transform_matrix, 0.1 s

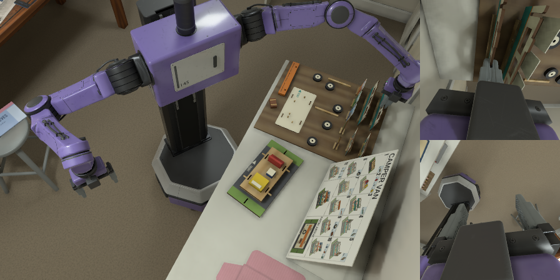R 329 -460 230, 0 0 -100, 0 -100 0, 94. L 460 644 83, -9 -6 -99, -82 -56 11, 3. Base. Camera 900 -333 1298, -45 21 -87, 46 89 -3
right matrix: 1.000 0.002 0.001 0.329 0.002 -1.000 0.001 -0.460 0.001 -0.001 -1.000 0.230; gripper: 0.094
left matrix: 0.567 -0.818 -0.092 0.460 -0.823 -0.564 -0.061 0.644 -0.002 0.111 -0.994 0.083; gripper: 0.003
base: 0.000 0.000 0.000

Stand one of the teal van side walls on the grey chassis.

right matrix: 1.000 0.002 0.001 0.330 0.002 -1.000 0.001 -0.460 0.001 -0.001 -1.000 0.230
left matrix: 0.567 -0.819 -0.093 0.460 -0.824 -0.563 -0.061 0.644 -0.002 0.111 -0.994 0.086; gripper: 0.000
